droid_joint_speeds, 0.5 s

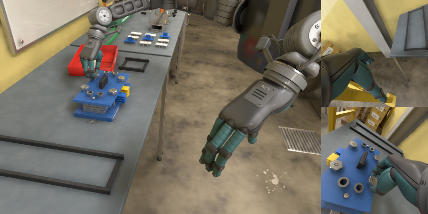R joints 97 82 -105 95 111 -50 -36, 528 -439 83, -1 0 -100, 76 64 -1, 20, tips 12 30 124, 24 66 125, 6 63 124, -10 40 58. L joints 59 56 -39 126 58 -99 51, 496 234 229, 0 0 -100, -100 0 0, 96, tips 15 12 123, 21 -106 124, 4 -106 125, -12 -107 122. Torso joints 258. Base. Camera 792 433 533, -46 -69 -56, -85 53 5

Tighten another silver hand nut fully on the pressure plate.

[-0.02, 0.08, 0.02, 0.47, -1.46, -0.08, 2.38, 0.95, 0.003, 0.000, 0.000, 0.000, 0.000, 0.000, 0.000, 0.000, 0.000, 0.000, 0.000, 0.000, 0.00, 0.00, 0.00, 0.00, 0.00, 0.00, 0.00, 0.00, 0.000, 0.000, 0.000, 0.000, 0.000, 0.000, 0.000, 0.000, 0.000, 0.000, 0.000, 0.000, 0.000, 0.000, 0.000, 0.000]
